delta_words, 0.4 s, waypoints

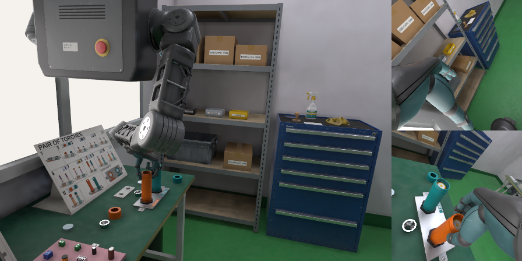R -185 437 1011, 0 100 0, 87 0 50, 36, tips 15 19 124, 24 69 125, 6 70 125, -10 43 55. L -218 -25 1529, -1 100 0, -77 0 -64, 96, tips 15 12 123, 21 -106 124, 4 -106 125, -13 -107 122. Base. Camera 563, 1 22 97, 100 -4 0

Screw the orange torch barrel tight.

R right 1 tipaway 0 open 17t500491500i499512500m500512500r500498505 L down 1 ccw 1 B500500499
